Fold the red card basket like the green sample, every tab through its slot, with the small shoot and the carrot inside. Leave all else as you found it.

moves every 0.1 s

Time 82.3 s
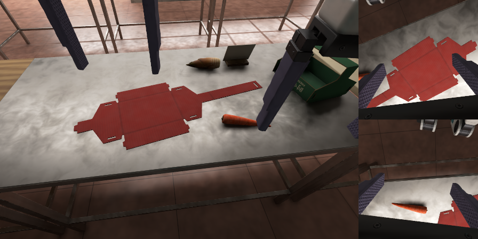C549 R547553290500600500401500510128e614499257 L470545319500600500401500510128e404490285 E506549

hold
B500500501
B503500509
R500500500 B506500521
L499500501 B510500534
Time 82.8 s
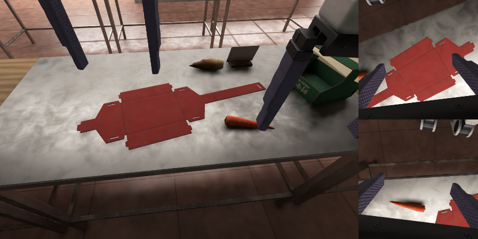C549 R547553290500600500401500510128e613499259 L470545319500600500401500510128e403490284 E506549

R499500501 B514501545
R499500501 L499500500 B517501555
B519501563
L499500500 B520501569
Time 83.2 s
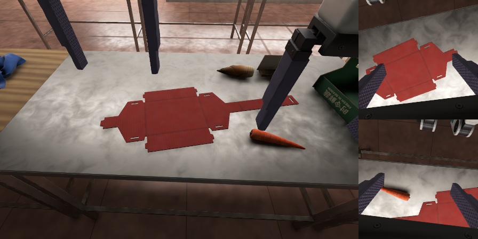C549 R547553290500600500401500510128e614499257 L469545319500600500401500510128e404490284 E506549

B521501573
B522502574
B522502573
B521501570
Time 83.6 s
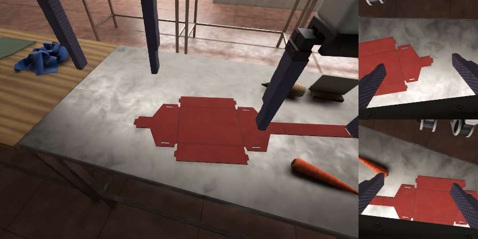C549 R547553290500600500401500510128e613499257 L469545319500600500401500510128e404490284 E506549

B519501564
B517501556
B514501547
B510500536
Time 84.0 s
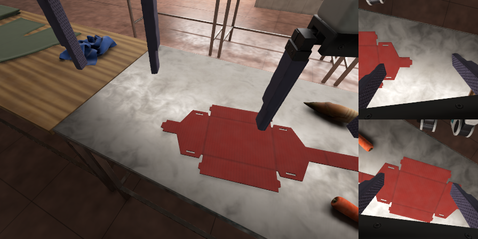C549 R547553290500600500401500510128e613499260 L469545319500600500401500510128e402491283 E506549

B507500523
L501499499 B503500510
R501500499 L502500500
hold
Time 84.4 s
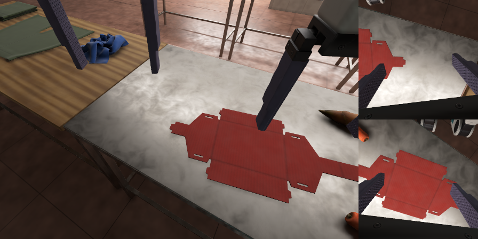C549 R547553290500600500401500510128e614499257 L470545319500600500401500510128e404490284 E506549

hold
hold
E499500
E486500
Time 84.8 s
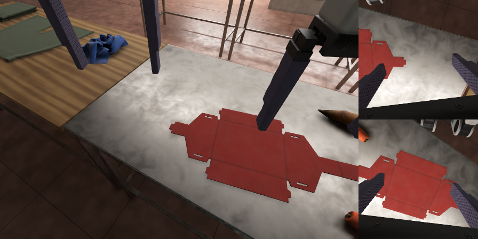C549 R547553290500600500401500510128e614499257 L470545319500600500401500510128e404490284 E506549

E459499
E425499
E397498
E383498
